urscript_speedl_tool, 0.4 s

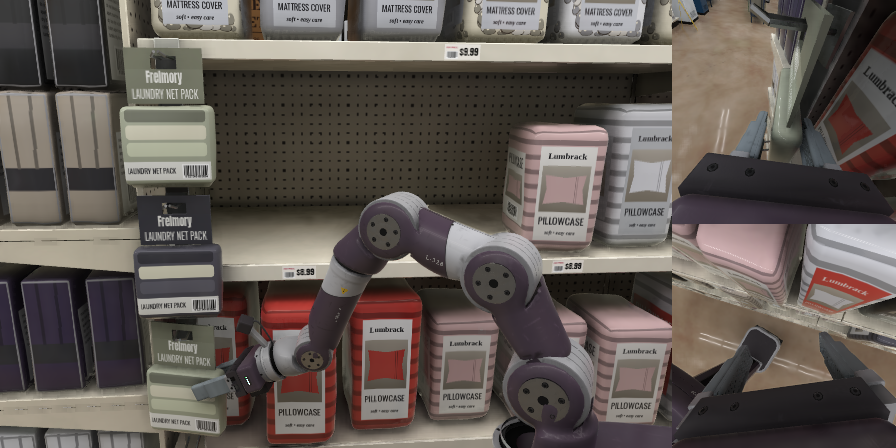R 741 414 838, -19 93 31, 85 0 52, 94. L -234 507 827, -89 42 17, 19 1 98, 46. Camera 685, 0 24 97, 100 0 0

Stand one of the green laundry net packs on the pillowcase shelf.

speedl(in_tool([0.000, 0.000, 0.000, 0.00, 0.00, 0.00]), a=5) # right
rq_move(0) # right
speedl(in_tool([-0.001, -0.001, 0.000, 0.00, 0.00, 0.00]), a=5) # left
rq_move(166) # left
